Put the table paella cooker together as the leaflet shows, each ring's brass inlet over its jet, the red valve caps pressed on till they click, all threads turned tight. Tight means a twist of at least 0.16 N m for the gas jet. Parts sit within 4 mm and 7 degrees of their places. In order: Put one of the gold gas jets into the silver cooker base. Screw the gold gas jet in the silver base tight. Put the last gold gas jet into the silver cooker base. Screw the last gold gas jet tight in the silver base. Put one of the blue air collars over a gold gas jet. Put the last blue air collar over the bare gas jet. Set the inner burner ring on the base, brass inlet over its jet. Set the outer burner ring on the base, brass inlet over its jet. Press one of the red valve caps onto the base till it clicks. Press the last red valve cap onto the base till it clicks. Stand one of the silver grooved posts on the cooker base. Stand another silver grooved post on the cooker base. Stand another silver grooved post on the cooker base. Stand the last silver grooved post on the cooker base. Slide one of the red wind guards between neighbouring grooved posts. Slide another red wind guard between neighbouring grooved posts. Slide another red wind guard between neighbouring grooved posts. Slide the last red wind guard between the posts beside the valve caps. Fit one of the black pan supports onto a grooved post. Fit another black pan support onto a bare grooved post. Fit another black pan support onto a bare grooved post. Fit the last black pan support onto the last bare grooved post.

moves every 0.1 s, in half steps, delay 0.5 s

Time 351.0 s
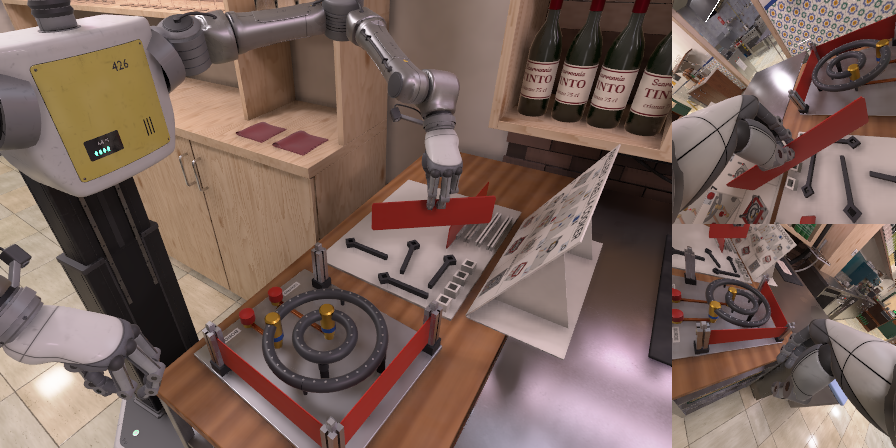C535 R429615327500600500600500505032t515527634i526576635m507575635r489543571e321538303 L543620435501600497498503600000t517458634i526444635m507443635r489453560e498541531

L437504443497538503500t499488496e510526430
L460514466498524501500t499488496e505524452
L481518486t498488496e501522473
L492516498500504500500t498488496e501512482
L499508504t498488496
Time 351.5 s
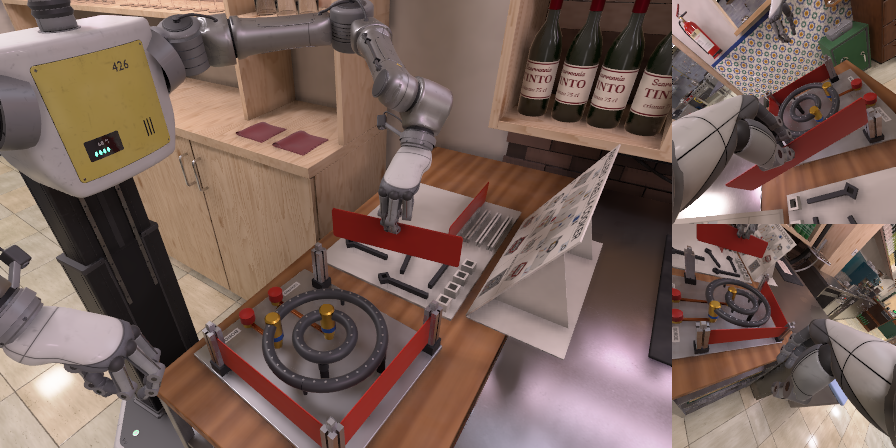C535 R429615327500600500600500505032t515527634i526576635m507575635r489543571e321538303 L519616411498600495547505588000t517458634i526444635m507443635r489453560e503546513

L497506503t498488496
Lt498488496
Lt498488496
L499498502t498488496
Lt498488496
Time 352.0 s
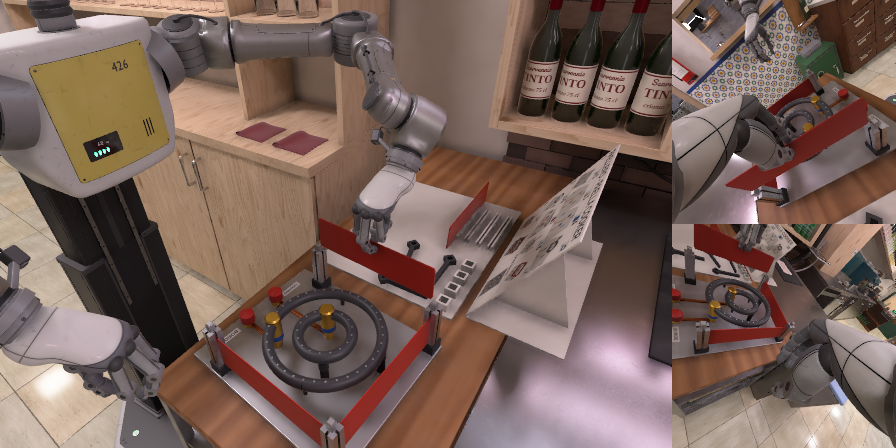C535 R429615327500600500600500505032t515527634i526576635m507575635r489543571e321538303 L510619402496600495563506578000t517458634i526444635m507443635r489453560e505550503

Lt498488496
Lt498488496
Lt498488496
Lt498488496
Lt498488496
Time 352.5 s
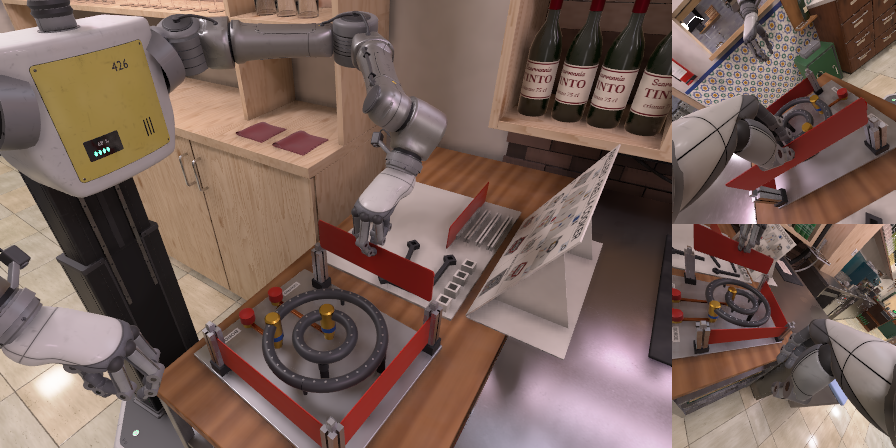C535 R429615327500600500600500505032t515527634i526576635m507575635r489543571e321538303 L510620402496600495563506577000t517458634i526444635m507443635r489453560e505550503

Lt498488496
Lt497488496
Lt497488496
L500498506t497488496
Lt497488496
Lt497488496
Lt497488496
Lt497488496
Lt497488496i499505498
L497504503t497488496
L495510505499498502500t497488496
L495510505t497488496
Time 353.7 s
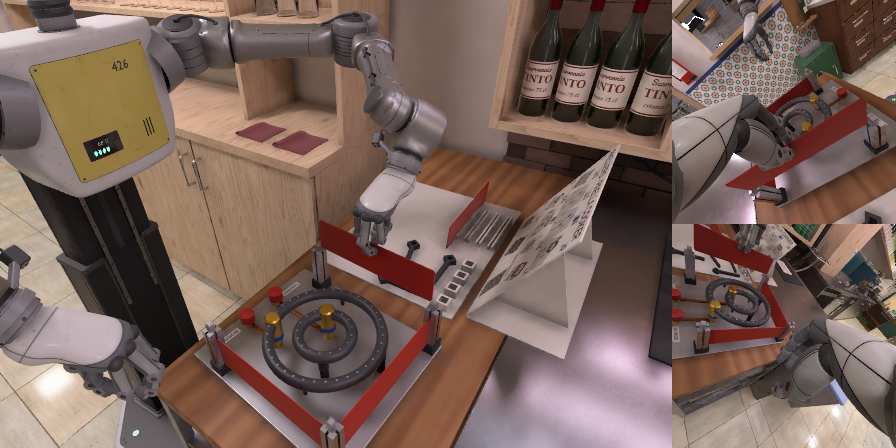C535 R429615327500600500600500505032t515527634i526576635m507575635r489543571e321538303 L511621402496600495563506577000t517458634i526444635m507443635r489453560e505550503

Lt497488496
Lt497488496
Lt497488496
Lt497488496
Lt496489496
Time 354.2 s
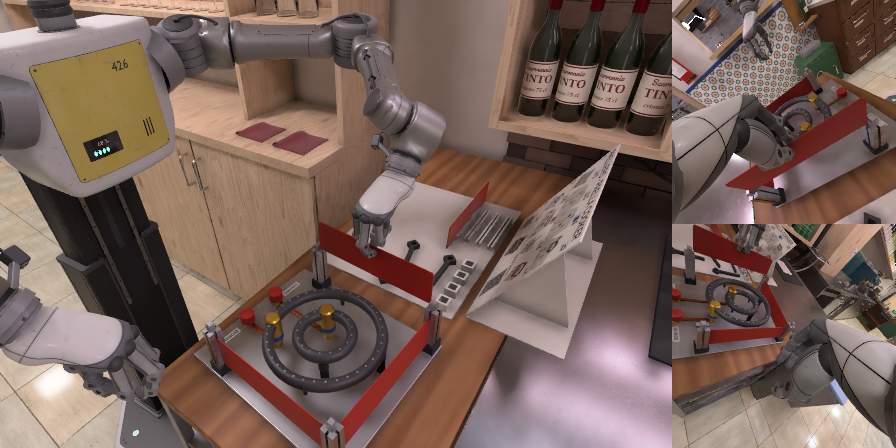C535 R429615327500600500600500505032t515527634i526576635m507575635r489543571e321538303 L510622402495600495562507578000t517458634i526443635m507443635r489453560e505551503

Lt496488496
L499498504500502500500t496488496
Lt496488496
L499500502t496488496
L499502502t496488496
L499504504t496488496
L499506504t496488496
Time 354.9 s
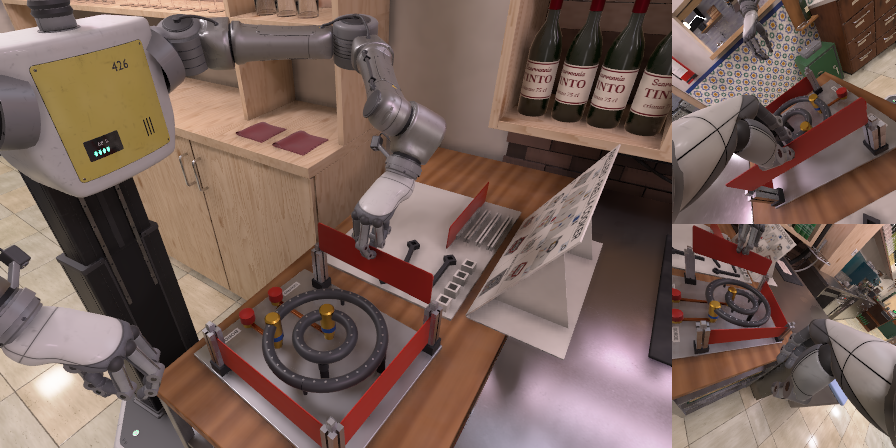C535 R429615327500600500600500505032t515527634i526576635m507575635r489543571e321538303 L510623403495600495562507578000t517458634i526443635m507443635r489453560e505552503

L499508504t496488496
L498508501t496488496
L498504501t496488495
L499500504t496488495
L499498504t496488496
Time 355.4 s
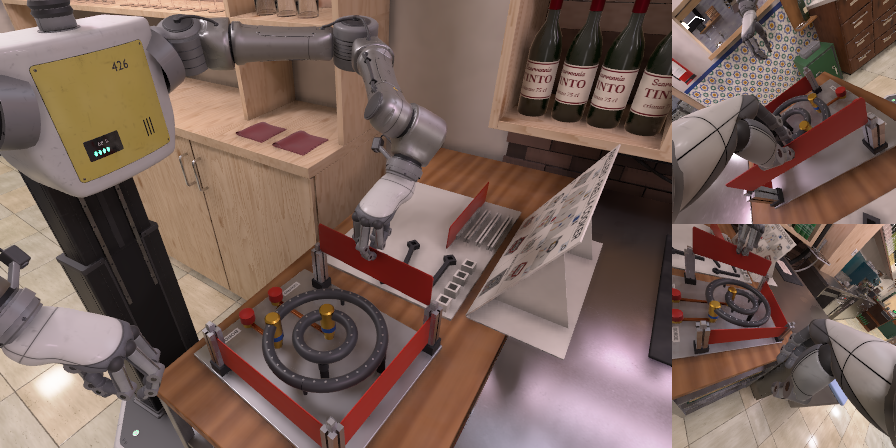C535 R429615327500600500600500505032t515527634i526576635m507575635r489543571e321538303 L510624403495600495563507577000t517458634i526443635m507443635r489453560e505552503

Lt496488496
L497500503t496488496
L499512504t496488496
L499528504t496488496
L499538502498498499500t496488496
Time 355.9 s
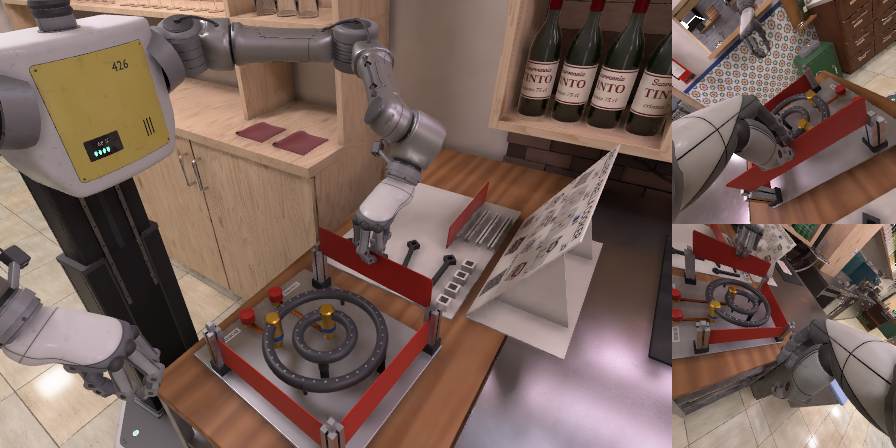C535 R429615327500600500600500505032t515527634i526576635m507575635r489543571e321538303 L510625403495600495563507577000t517458634i526443635m507443635r489453560e505554503

L499542502t496488495
L499546504t496488495e498528487
L497548503t496488496e498524485
L497540503t495488496
L497534503t495488496
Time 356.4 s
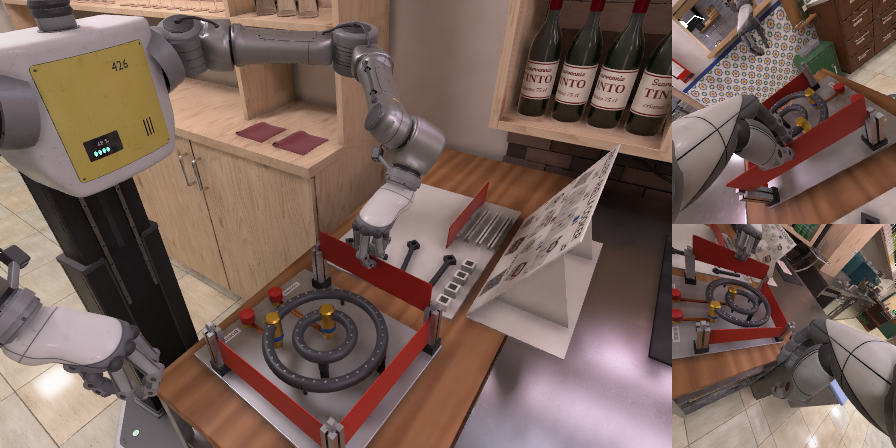C535 R429615327500600500600500505032t515527634i526576635m507575635r489543571e321538303 L510630403495600495563507577000t517458634i526443635m507443635r489453560e505556502

L499522502t496488496m500504498
L499516504t496488496
L501508504t496488496
L499504504t496488496
Lt496488496
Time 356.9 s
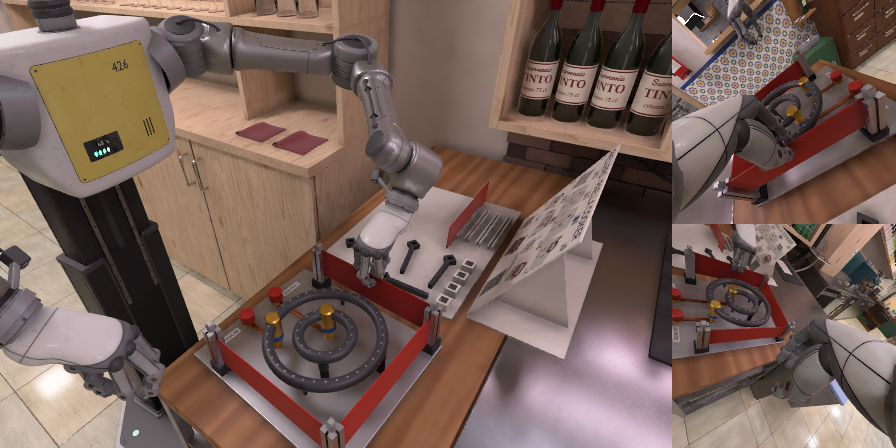C535 R429615327500600500600500505032t515527634i526576635m507575635r489543571e321538303 L510641403495600494562507578000t517458634i526444635m507443635r489453560e504562501

Lt495488496
Lt495488496
Lt496488496
L499500502t497491497i499504499m499503499
Lt499497499i500501500m500501500
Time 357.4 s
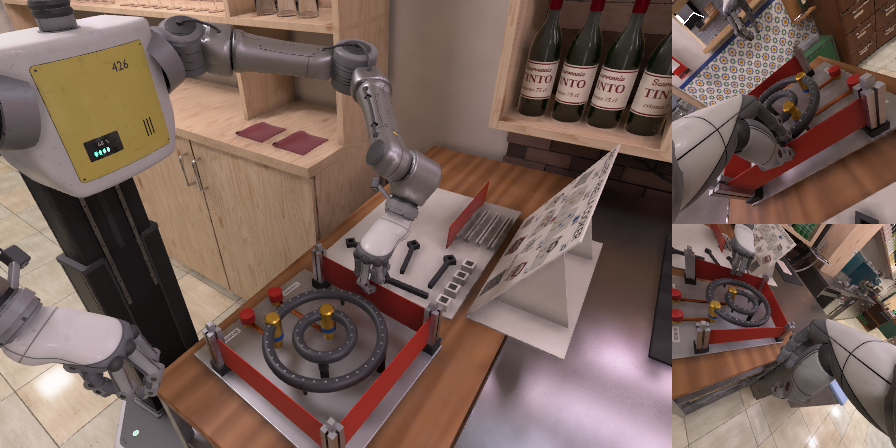C535 R429615327500600500600500505032t515527634i526576635m507575635r489543571e321538303 L510645403495600494562508578000t517458634i526443635m507443635r489453560e504565500

Lt500501500i500500499m501500500
Li500499500m500499500
Lt500501500i500499500
L499498504i500499500m500499500
Lt500503500i500497500m500497500
Lt499505500i500493500m500494500r500501503
Lm500494500r500503507
Lt500502500i499496500m500496500r500503507
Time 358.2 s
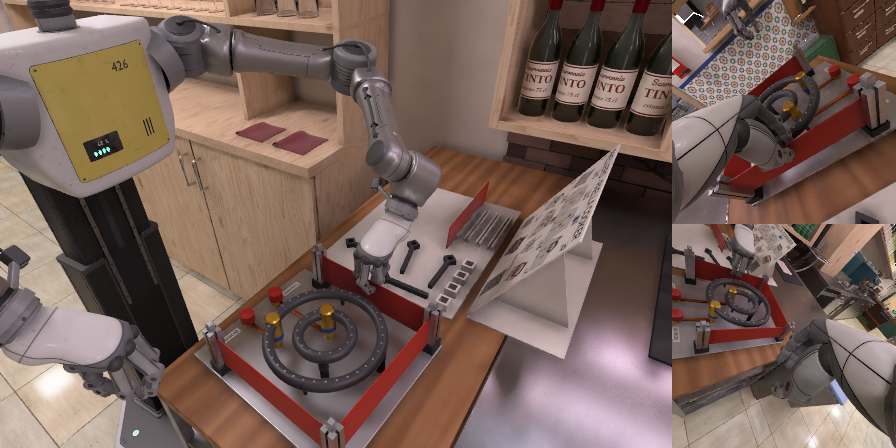C535 R429615327500600500600500505032t515527634i526576635m507575635r489543571e321538303 L510645403495600494562507578002t517460634i526442636m507442635r489453560e504565500

Lr500502507
hold
L499494502r500500503
L499476502
L500456506
L516444523500488500500
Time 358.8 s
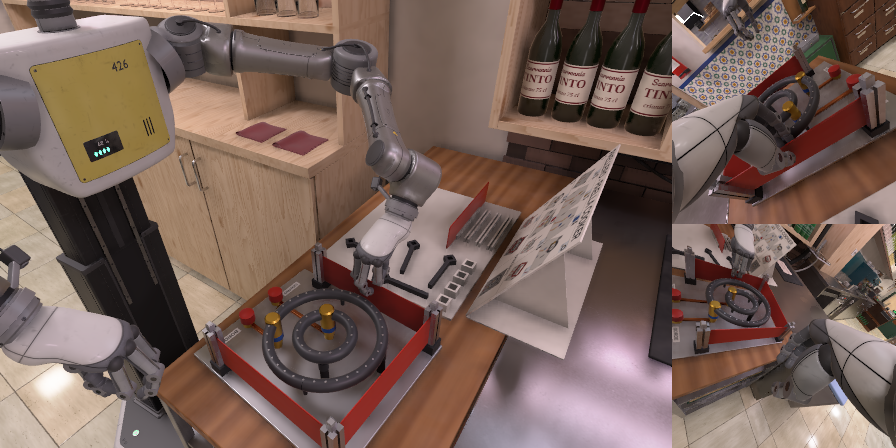C535 R429615327500600500600500505032t515527634i526576635m507575635r489543571e321538303 L510645403495600494562507578014t516465634i526435636m507435635r489456566e504565500

L535446545501476498500e501458548
L560468573502460499500e497458570
L576494592502448501500e489470582
L584510601502442501500e485480583
L586508601502442499500e484472572
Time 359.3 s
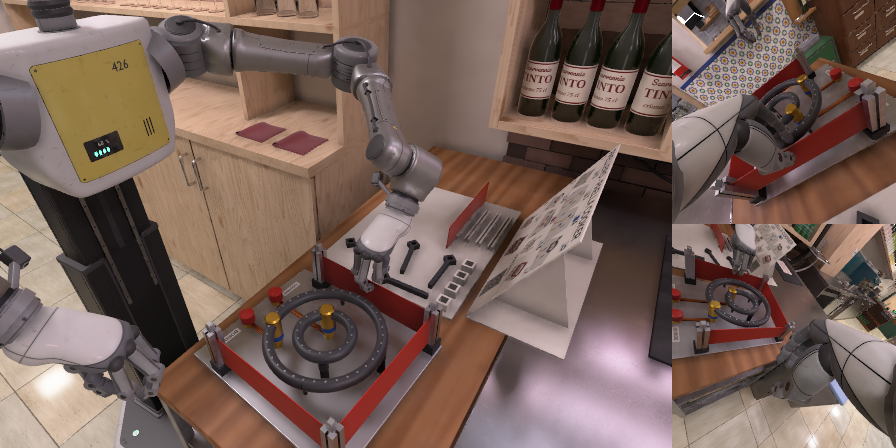C535 R429615327500600500600500505032t515527634i526576635m507575635r489543571e321538303 L510641403496600494562507578014t516464634i525435636m507435635r489456571e504563501

L583512603502442499500e482480563
L584508599502444499500e484476558
L584510601502442499500e482480549
L586510599502442499500e485482537
L586510599502442499500e488482528
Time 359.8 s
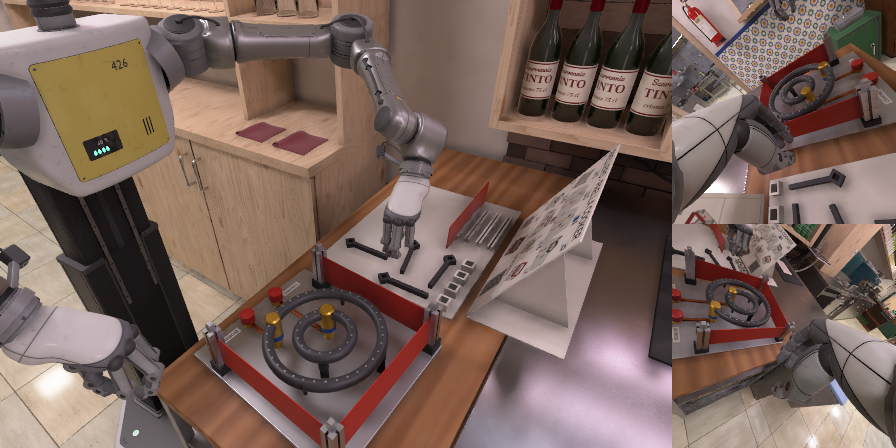C535 R429615327501600500600499505032t515527634i526576635m507575635r489543571e321537303 L526635421498600495531506595014t516464634i525435636m507435635r489456571e502553520

L586510599502442499500e490482520
L584510599504442499500
L586508599504442499500
L581510594502446499500
L575510588502450499500
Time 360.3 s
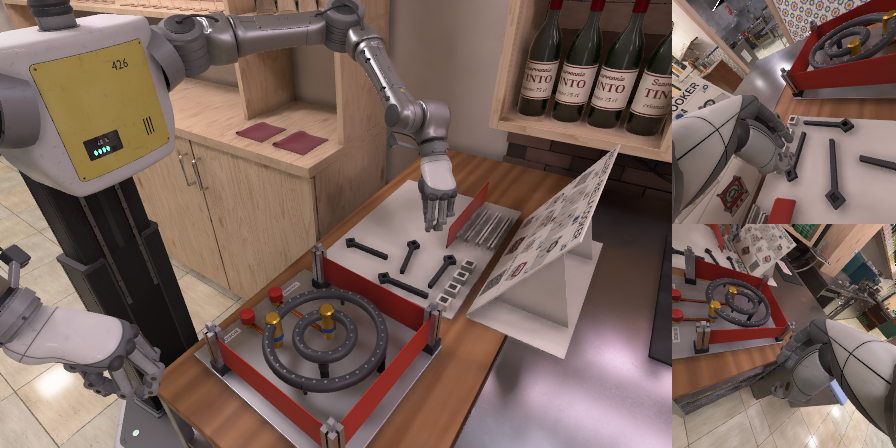C535 R429615327500600500600500505032t515527634i526576635m507575635r489543571e321538303 L548638446500600497480503598014t516464634i525435636m507435635r489456571e497547534

L561508569502460499500
L543510552502470499500e504516493
L527510530501482498500
L513510514501490498500
L503508505
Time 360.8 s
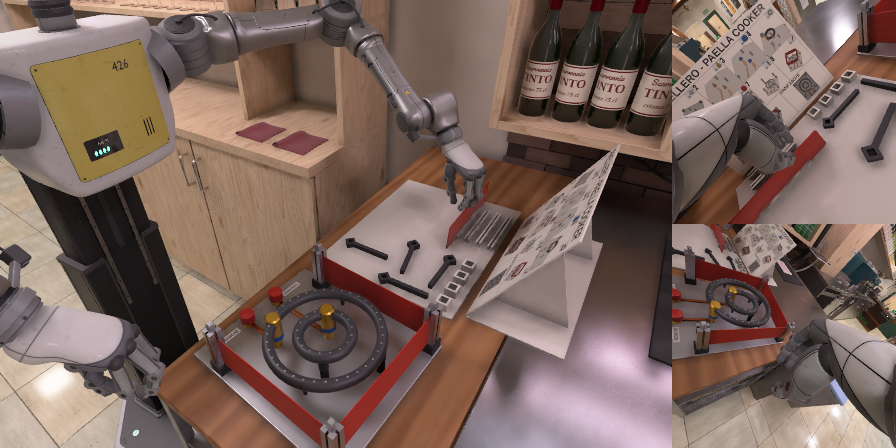C535 R429615327500600500600500505032t515527634i526576635m507575635r489543571e321538303 L570640471500600499435501576014t516464634i525435636m507435635r489456571e495545539

L499506502
hold
L498500499500500500500
hold
hold
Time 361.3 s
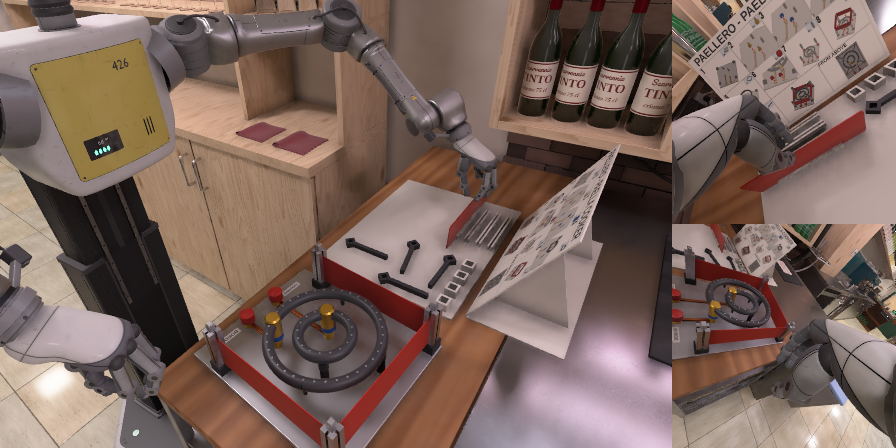C535 R429615327500600500600500505032t515527634i526576635m507575635r489543571e321538303 L580643483500600500419500559014t516464634i525435636m507435635r489456571e495549539

hold
hold
hold
L496498499
hold
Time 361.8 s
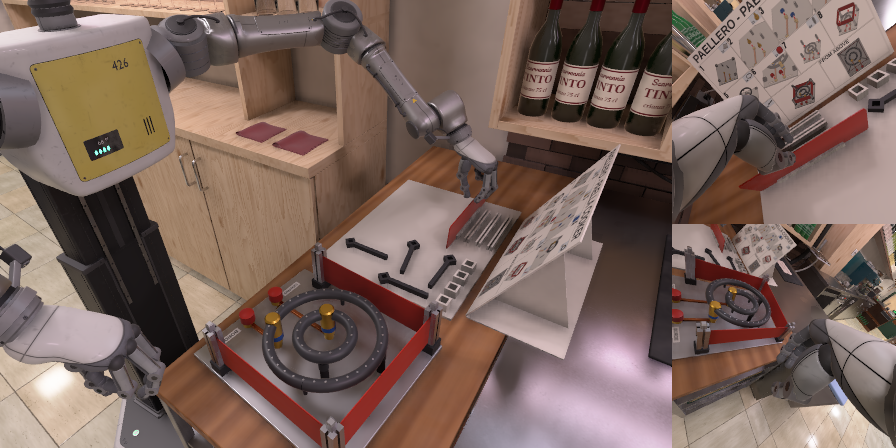C535 R429615327500600500600500505032t515527634i526576635m507575635r489543571e321538303 L581644483500600500419500558014t516464634i525435636m507435635r489456571e495549539

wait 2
L494508498
L492520498
L494524500
L496522501
L496518499
L496514499
L498510501
